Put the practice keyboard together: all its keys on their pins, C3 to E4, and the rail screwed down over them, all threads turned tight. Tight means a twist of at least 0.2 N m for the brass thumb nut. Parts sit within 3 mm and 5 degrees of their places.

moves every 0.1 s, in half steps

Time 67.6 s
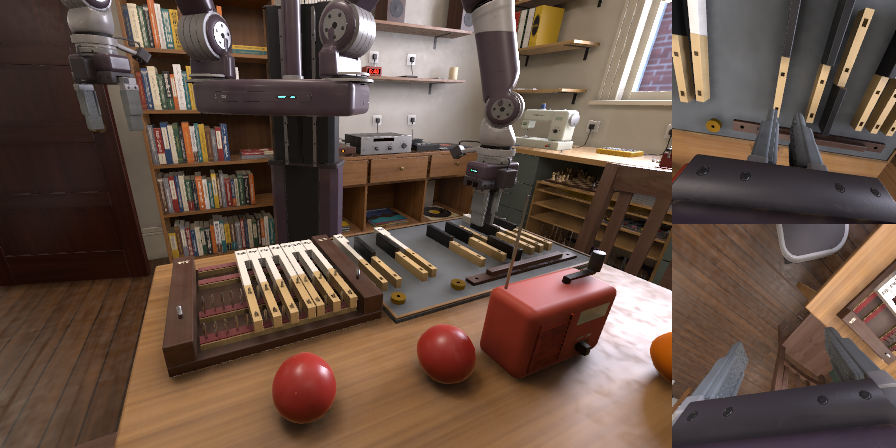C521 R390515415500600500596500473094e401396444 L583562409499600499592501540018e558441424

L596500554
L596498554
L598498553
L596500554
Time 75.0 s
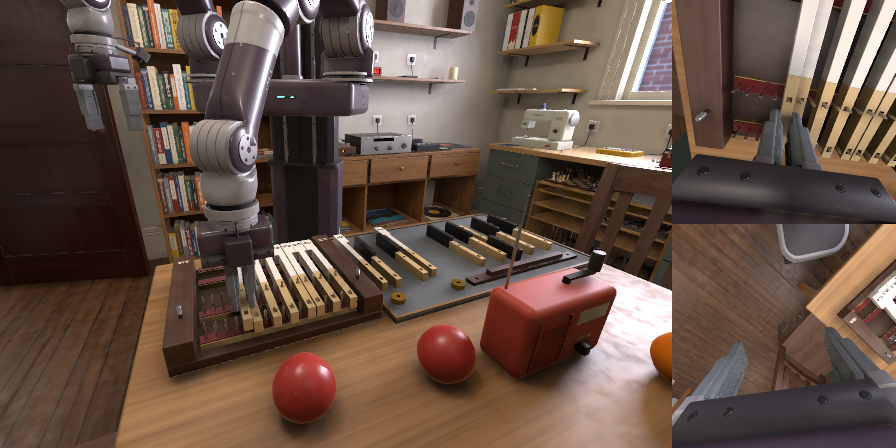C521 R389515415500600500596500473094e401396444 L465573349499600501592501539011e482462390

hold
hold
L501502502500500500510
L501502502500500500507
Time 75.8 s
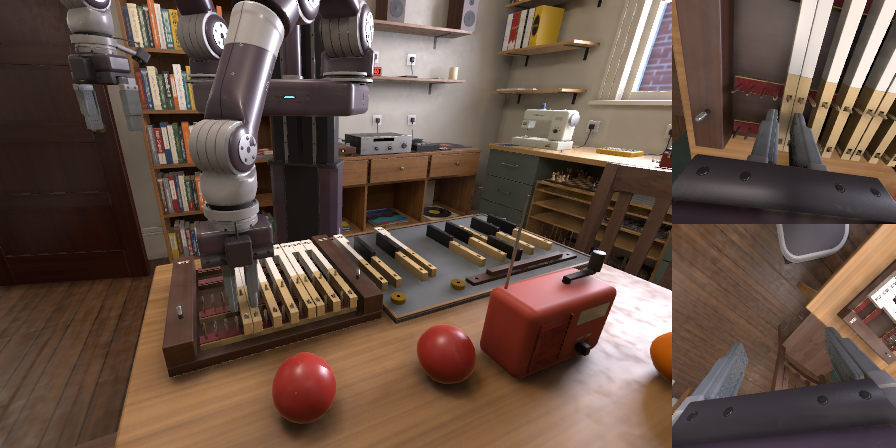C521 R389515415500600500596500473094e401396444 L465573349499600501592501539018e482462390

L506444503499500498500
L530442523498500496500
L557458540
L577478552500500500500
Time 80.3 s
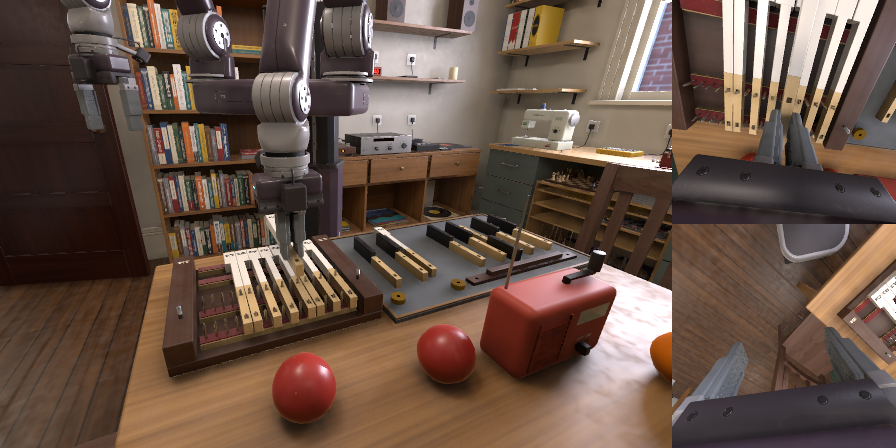C521 R389515415500600500596500473094e401396444 L483559363501600500592499539011e490442396

L403500440
L404502442
L408504445
L422516455499498503500
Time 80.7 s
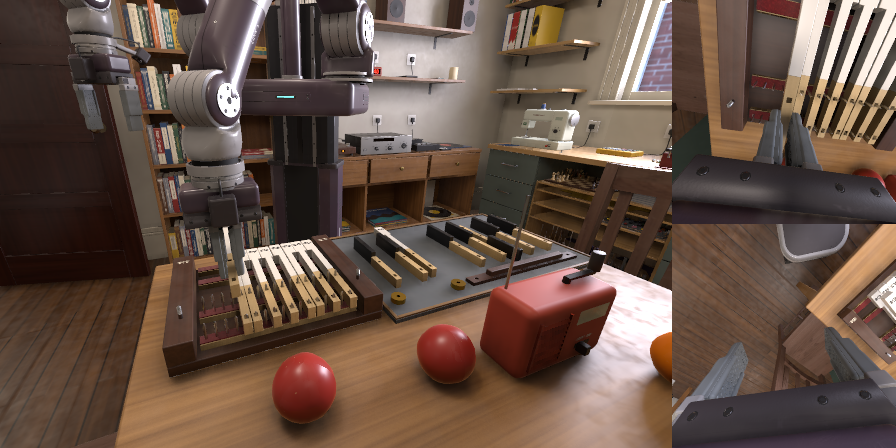C521 R389515415500600500596500473094e401396444 L460559349501600501592499539011e479452392

L442526467500498504500
L468520483
hold
L498498501
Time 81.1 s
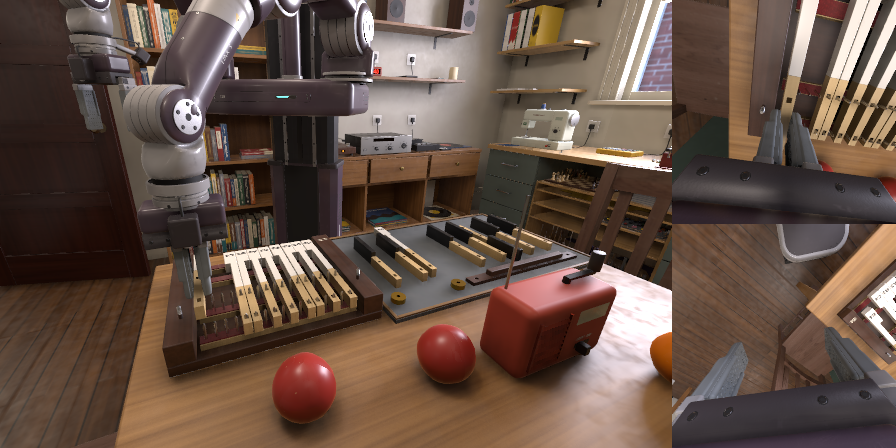C521 R389515415500600500596500473094e401396444 L452563344499600501592501539011e476460390

hold
L501500502
L501508502
L504518503501500502500
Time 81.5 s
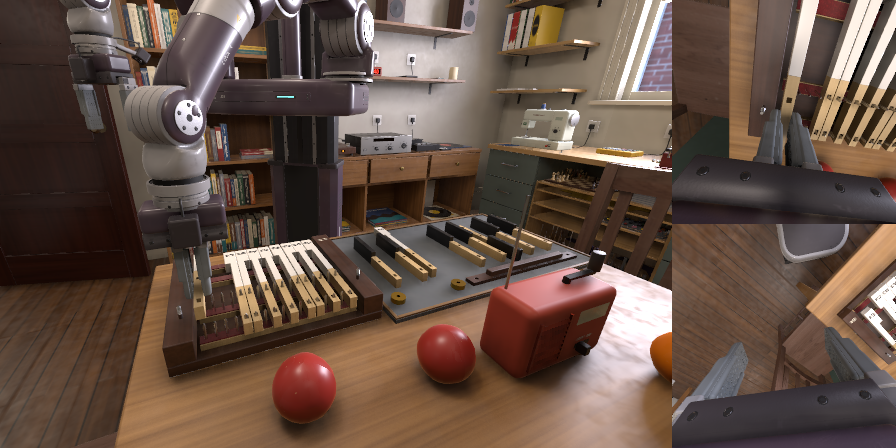C521 R389515415500600500596500473094e401396444 L452564344499600501592501539011e476461390

L504522503
L503524501
L501528502
L501528502
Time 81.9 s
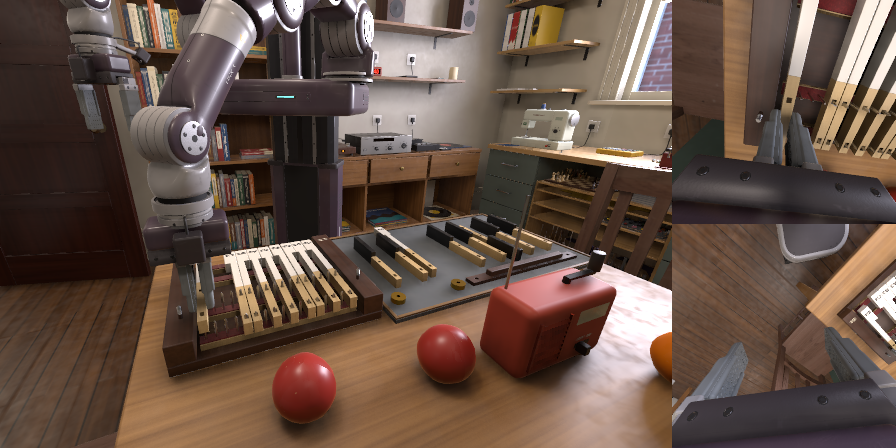C521 R389515415500600500596500473094e401396444 L452570344498600502592501540011e476466390

L501516502
hold
hold
hold
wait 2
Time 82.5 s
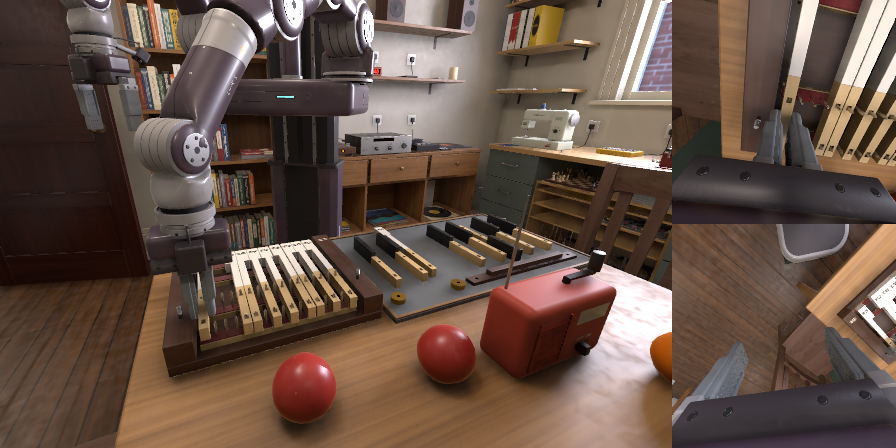C521 R389515415500600500596500473094e401396444 L452572344498600501592501539011e476468390

L501500502500500500510
L501500502500500500507
hold
hold
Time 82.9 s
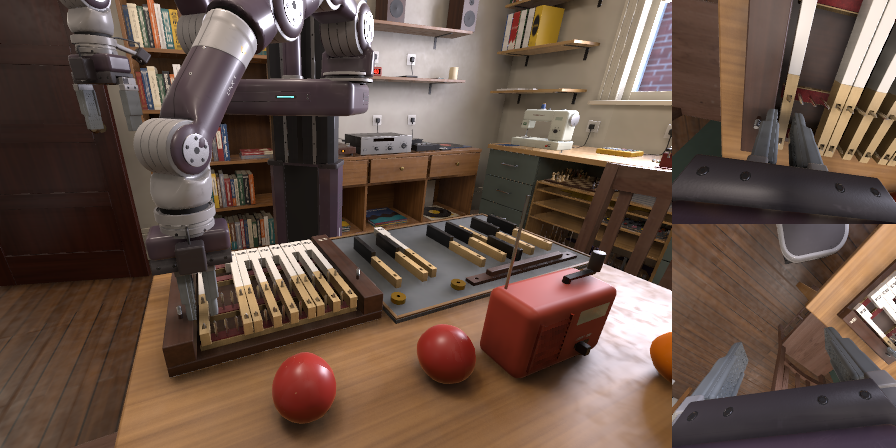C521 R389515415500600500596500473094e401396444 L452572344498600501592501539018e476469390

L502482504
L504452503499500498500
L519440515498502496500
L546454541
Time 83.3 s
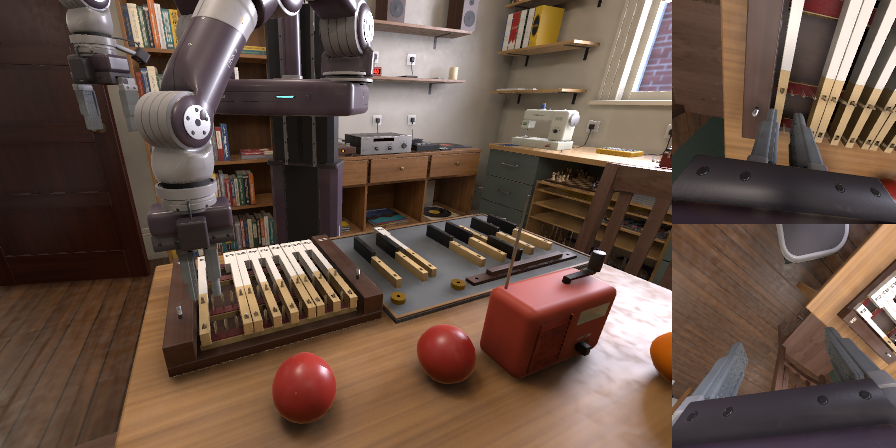C521 R389515415500600500596500473094e401396444 L455564346499600500592501539018e476460390

Re500500500 L568472561e534436525
L578488572
L582496574
L581498573
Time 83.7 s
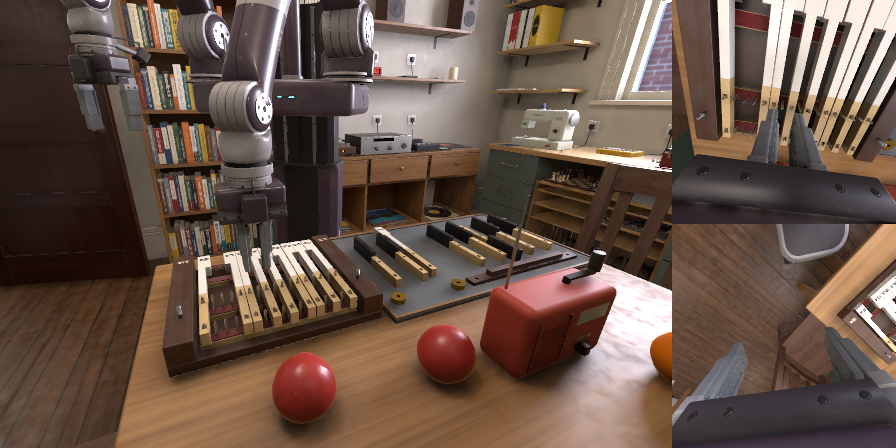C521 R389515415500600500596500473094e401396444 L472562361499600500592501539018e484447396

L581498573502502499500
L582498574
L582498574
L581498573
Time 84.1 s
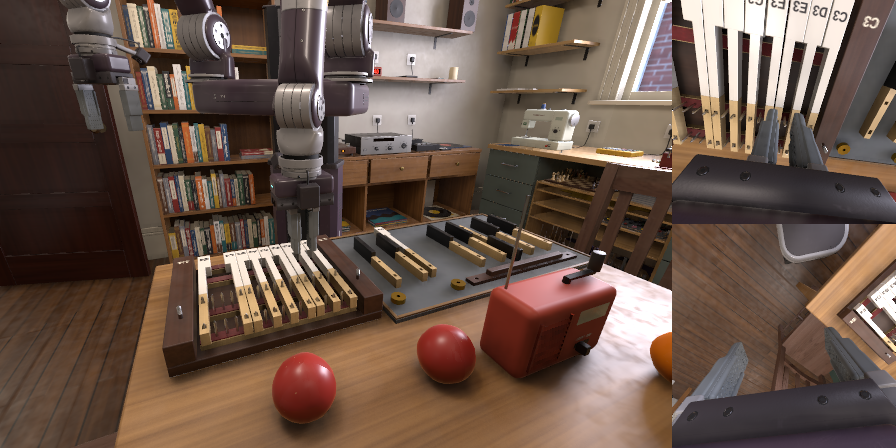C521 R389515415500600500596500473094e401396444 L489562376500600500592500538018e494440400

L582498574
L581498573
L581498573500502500500
L581498573e563492530
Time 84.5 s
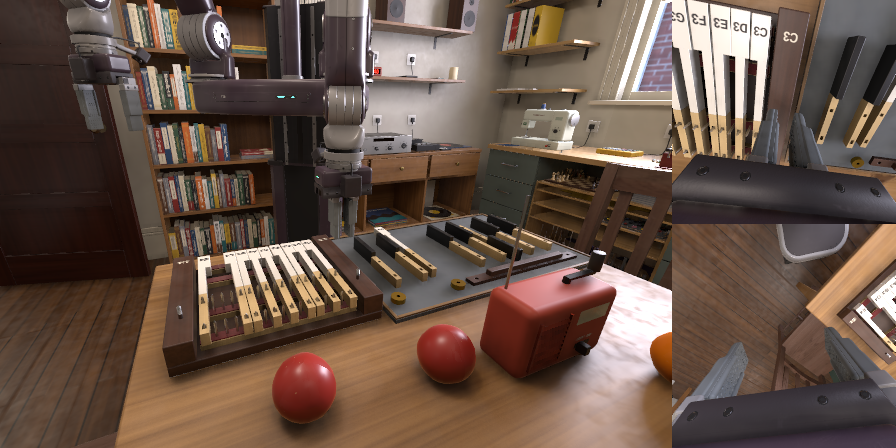C521 R390515415500600500596500473094e401396444 L506562391500600499593501537018e505436404

L581498573e563496543
L581498573e569496536
Re498496496 L581498573e579494513
L580498571e585498525
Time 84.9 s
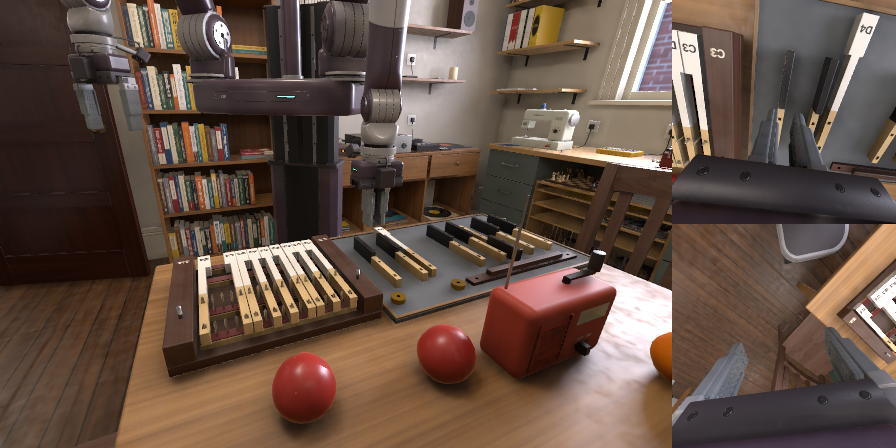C521 R389515415500600500596500473094e401396444 L524562406499600500593501537018e521435408

Re501502502 L580508566e582508540
L573522566
L557540552
L535558532
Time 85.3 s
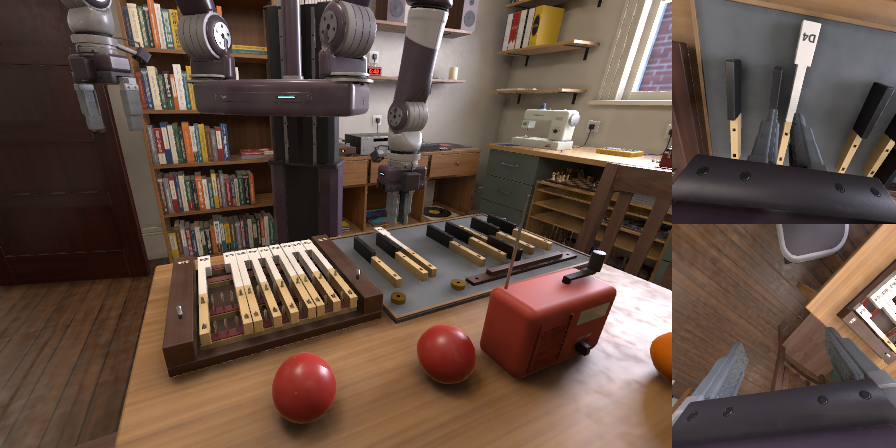C521 R390515415500600500596500473094e401396444 L538568418499600499593501537018e538440417

L517554516501500497500
L505526506
hold
hold
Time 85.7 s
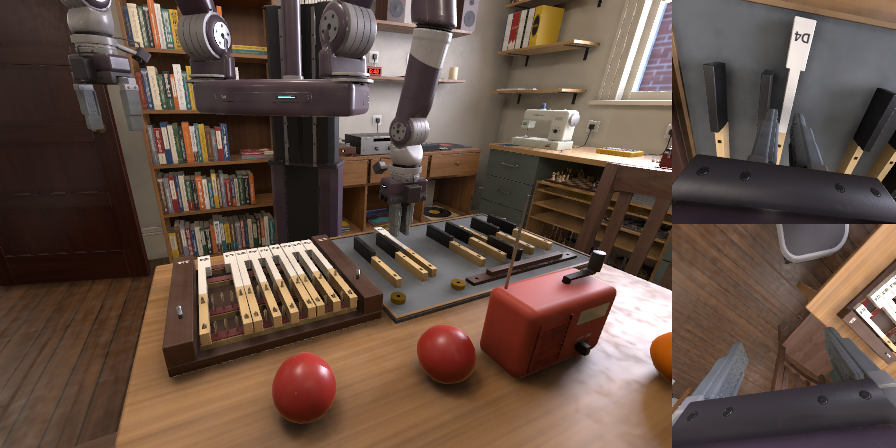C521 R390515415500600500596500473094e401396444 L539574419500600500593500537018e542447417

L499498503500500500500
hold
hold
L504516500
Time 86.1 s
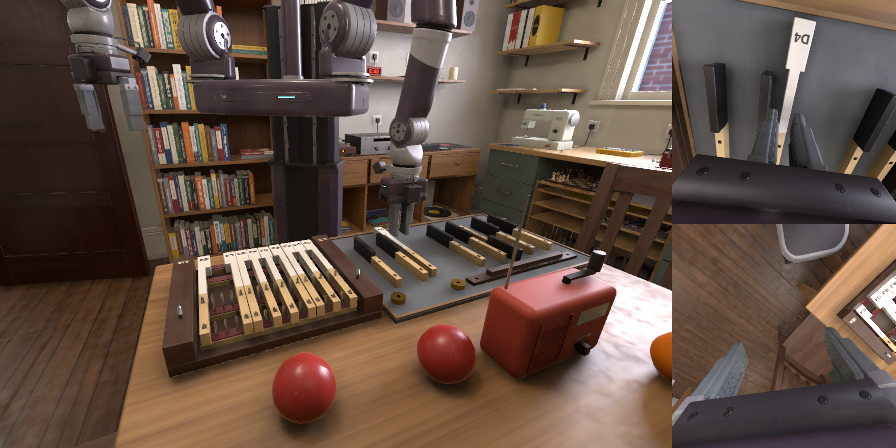C521 R390515415500600500596500473094e401396444 L539573419500600500593500537018e542447417

L506532499
L503540501
L501538502
L499524503
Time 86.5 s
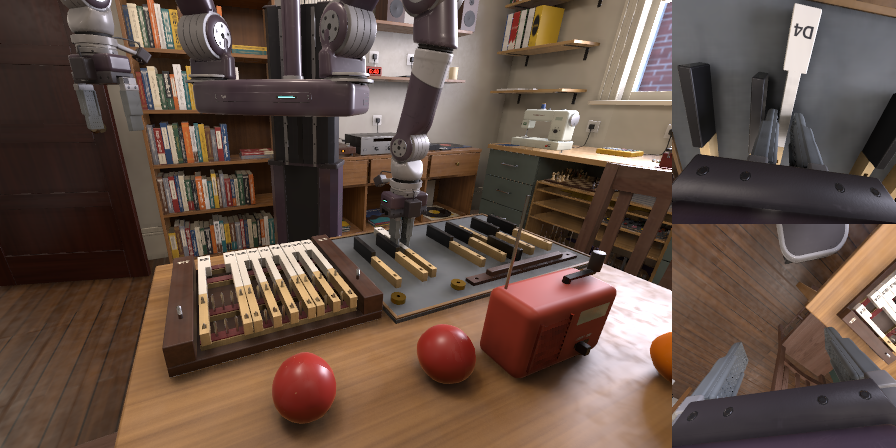C521 R390515415500600500596500473094e401396444 L540582419500600500593500537018e543455416

hold
hold
hold
L500498500500500500482
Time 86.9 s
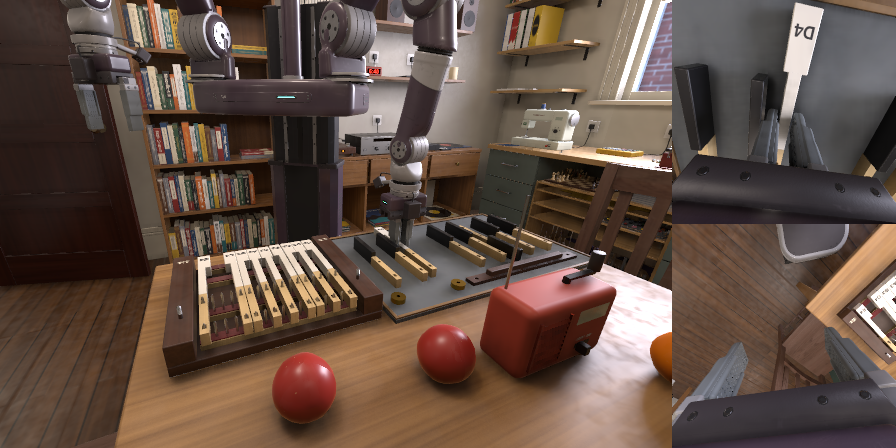C521 R390515415500600500596500473094e401396444 L540583419500600500593500537017e544456416

hold
hold
L499498503
L499492503
L499464503
